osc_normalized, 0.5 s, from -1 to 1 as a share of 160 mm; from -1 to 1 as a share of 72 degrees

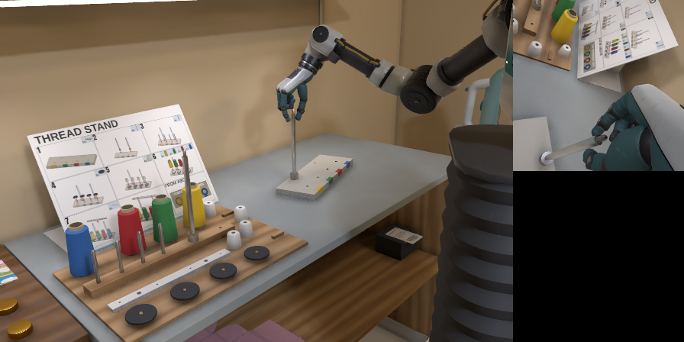R 542 -418 213, 0 -1 -100, 80 60 -1, 6, tips 15 31 124, 15 62 126, 6 43 74, -10 41 66, -21 39 59. Base. Camera 233 861 523, 30 -89 -34, -95 -30 -5

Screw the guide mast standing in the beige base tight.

[0.007, 0.005, 0.000, 0.005, 0.001, 0.216, 1.00, 0.004, 0.006, 0.001, 0.008, -0.042, 0.002, 0.000, 0.000, 0.000, 0.000, 0.000, 0.000, 0.000, 0.000, 0.000, 0.000, 0.000, 0.000]
